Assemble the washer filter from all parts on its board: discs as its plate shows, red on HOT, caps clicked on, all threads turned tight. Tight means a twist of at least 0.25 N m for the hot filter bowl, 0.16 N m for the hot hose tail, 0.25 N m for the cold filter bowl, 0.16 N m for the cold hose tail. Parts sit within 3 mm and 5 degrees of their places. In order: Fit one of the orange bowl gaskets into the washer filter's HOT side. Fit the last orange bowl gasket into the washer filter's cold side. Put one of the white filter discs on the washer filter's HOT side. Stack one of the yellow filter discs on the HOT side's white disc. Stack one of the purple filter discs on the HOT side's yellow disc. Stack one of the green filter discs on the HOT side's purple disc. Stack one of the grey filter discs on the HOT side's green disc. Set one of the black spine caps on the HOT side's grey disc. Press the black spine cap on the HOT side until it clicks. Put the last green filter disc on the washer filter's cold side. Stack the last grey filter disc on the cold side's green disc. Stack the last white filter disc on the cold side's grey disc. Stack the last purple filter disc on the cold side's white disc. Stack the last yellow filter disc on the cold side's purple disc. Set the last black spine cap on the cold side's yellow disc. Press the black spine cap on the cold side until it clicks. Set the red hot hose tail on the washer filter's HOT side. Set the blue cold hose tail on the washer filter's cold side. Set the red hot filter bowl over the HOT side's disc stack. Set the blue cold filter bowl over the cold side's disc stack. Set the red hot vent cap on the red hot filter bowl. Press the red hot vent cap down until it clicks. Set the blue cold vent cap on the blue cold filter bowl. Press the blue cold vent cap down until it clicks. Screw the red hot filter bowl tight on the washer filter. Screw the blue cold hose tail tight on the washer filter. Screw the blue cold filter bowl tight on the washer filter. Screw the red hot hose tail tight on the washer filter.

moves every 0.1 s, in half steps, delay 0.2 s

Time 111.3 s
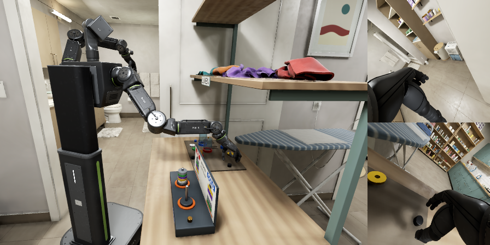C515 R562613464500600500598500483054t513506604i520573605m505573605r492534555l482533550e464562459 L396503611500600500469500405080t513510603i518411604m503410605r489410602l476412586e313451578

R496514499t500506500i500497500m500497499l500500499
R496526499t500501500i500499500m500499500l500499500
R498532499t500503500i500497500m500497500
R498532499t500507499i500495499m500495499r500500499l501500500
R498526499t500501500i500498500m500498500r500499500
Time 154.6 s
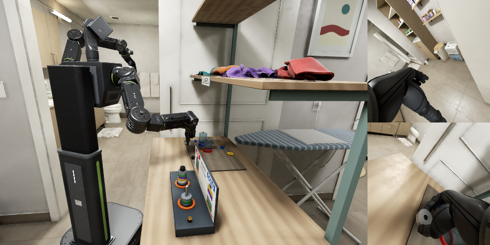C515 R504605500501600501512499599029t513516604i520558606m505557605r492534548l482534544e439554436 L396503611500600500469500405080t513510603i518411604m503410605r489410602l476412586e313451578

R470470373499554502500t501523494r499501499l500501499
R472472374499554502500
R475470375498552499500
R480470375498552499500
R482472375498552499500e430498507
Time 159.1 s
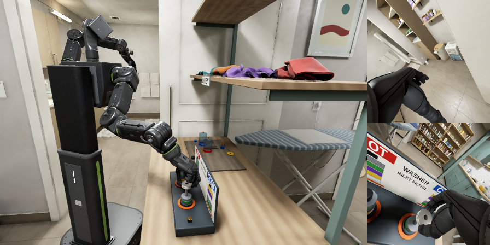C515 R502596383500600500598500482029t512516604i520558606m506558606r491536547l482535543e423555434 L395502611500600500469500405080t513510603i518411604m503410605r489410602l476412586e313451578

R498538499
R499538502
R498532499
R497524501
R497514501
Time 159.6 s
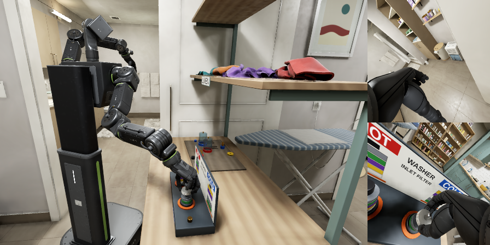C515 R502603383500600500598500482029t512516604i520558606m506558606r491536547l482535543e425557435 L396502611500600500469500405080t513510603i518411604m503410605r489410602l476412586e313451578

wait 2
Rt502518496i499490497m500492497
Rt501506499i500497499m500497499
Rt500499500i500501500m500501500
Rt500499500i500501500m500501500
R497490503t500498500i499502500m500502500
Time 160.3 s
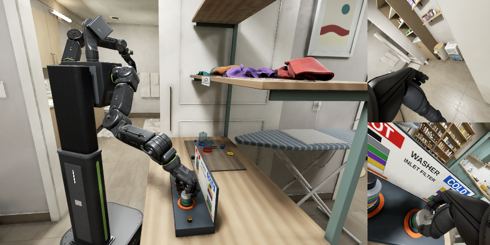C515 R502605383500600500598500482032t512514604i520559605m505559606r491536547l482535543e425557436 L395503611500600500469500405080t513510603i518411604m503410605r489410602l476412586e313451578

R495476507500498500500t500498500i500502500m500502500
R488460521500494500500t500495500i500507500m500507500r500499501l500499501
R480446540500488500500t500492500i500511500m500512499l500500502
R469442570500482500500t501488500i500515500m500515499r500498505l500499503
R463440595500476500500t501490500i500513500m500513500r500499504l501498504
R459448617502472501500t501494500l501498504e427524528
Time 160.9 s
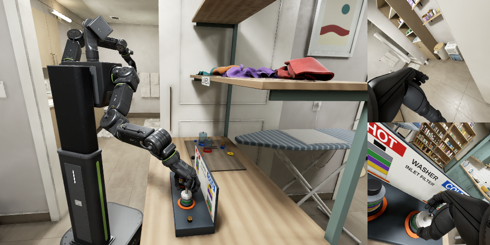C515 R500599387500600500599500486048t512508605i520568606m506569606r491535548l481535544e419557436 L396502611500600500469500405080t513510603i518411604m503410605r489410602l476412586e313451578

R461456630502470501500t500498500m500503500r500500502l500500503e439536542
R466468641502468501500l500500502e445534542
R474478643502468501500r500500502e452528541
R483488647502468501500e460524537
R491498647502470501500r500500502l501500501e472526537
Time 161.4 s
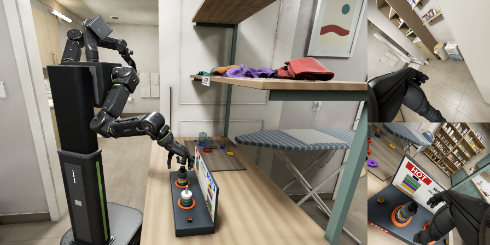C515 R493590411500600499600500505066t513500605i520579606m506578605r491534553l482533549e406563443 L395502611500600500469500405080t513510603i518411604m503410605r489410602l476412586e313451578

R504506647502472501500
R517516648503474499500
R531524642503480499500r500500501e512526525
R544534636503486499500e521510505
R558544626502492501500e536496483
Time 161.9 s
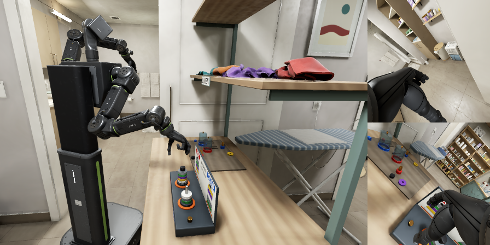C515 R493591439500600499597500524066t512500605i520579606m506578605r492534555l482533550e403568450 L395503611500600500469500405080t513510603i518411604m503410605r489410602l476412586e313451578

R568552617502498501500e551492475
R577562603502504501500e568510494
R583566590503512499500
R583566571503514499500
R574558555501516498500
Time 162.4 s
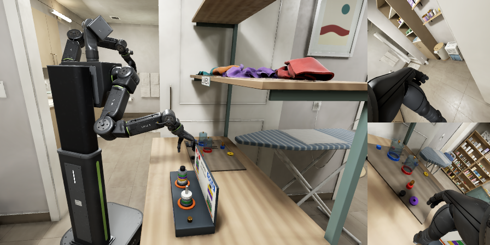C515 R506600463500600499596501527066t512500605i520579606m506578605r492534555l482533550e413570449 L395503611500600500469500405080t513510603i518411604m503410605r489410602l476412586e313451578

R558548535501514498500
R540538520
R522526510501506498500
R511516504
hold
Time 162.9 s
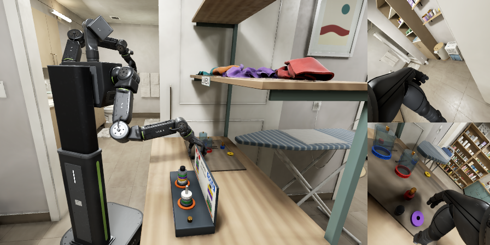C515 R518611472500600500598500518066t512500605i520579606m506578605r492534555l482533550e423575456 L396503612500600500469500405080t513510603i518411604m503410605r489410602l476412586e313451578

hold
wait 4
R497498497
hold
hold
hold
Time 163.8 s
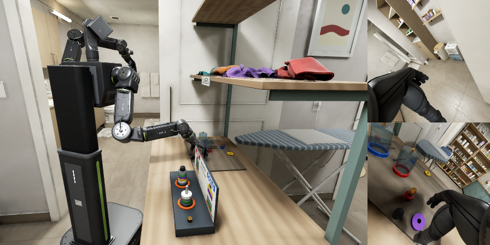C515 R519613473500600500599500517066t512500605i520579606m506578605r492534555l482533550e424576456 L396503611500600500469500405080t513510603i518411604m503410605r489410602l476412586e313451578

R498512499t500502500i500499500m500497500
R498526499t500504500i500496500m500495500
R496536499t500504500
R497536497t500504500i500496500m500495500
R497528497t500504500i500496500m500495500
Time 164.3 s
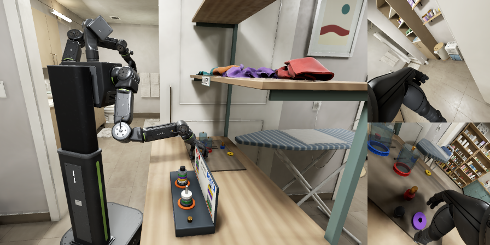C515 R519616473500600500599500517059t513503605i520576606m506574605r492534555l482533550e423576457 L396503611500600500469500405080t513510603i518411604m503410605r489410602l476412586e313451578

R499522497498500499500t500504500m500495500
Rt500504500i500496500m500495500
R498506499t500504500i500496500m500495500
Rt500504500i500496500m500495500
Rt500504500i500496500m500495500
